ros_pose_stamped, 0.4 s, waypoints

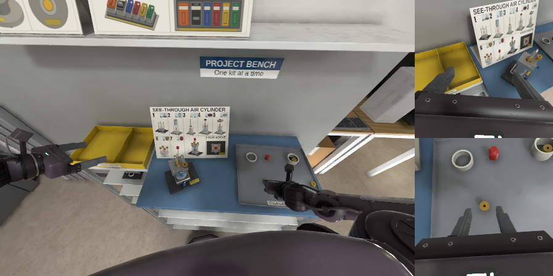R 331 -356 81, 56 -17 -81, -29 -96 0, 46. L 477 331 309, 61 -54 -57, -67 -75 0, 110. Base. Camera 129 -14 710, 64 -12 -76, -19 -98 0
right_pose: {position: {x: 0.3315, y: -0.3560, z: 0.0806}, orientation: {x: 0.941, y: -0.138, z: 0.305, w: 0.043}}
right_gripper: {position: 0.0456}
left_pose: {position: {x: 0.4769, y: 0.3306, z: 0.3094}, orientation: {x: 0.829, y: -0.316, z: 0.431, w: 0.164}}
left_gripper: {position: 0.1100}
base: {forward: 0.0000, left: 0.0000, turn_left: 0.000}

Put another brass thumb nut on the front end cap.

right_pose: {position: {x: 0.3565, y: -0.3638, z: 0.0283}, orientation: {x: 0.941, y: -0.138, z: 0.305, w: 0.043}}
left_pose: {position: {x: 0.4768, y: 0.3305, z: 0.3094}, orientation: {x: 0.829, y: -0.316, z: 0.431, w: 0.164}}
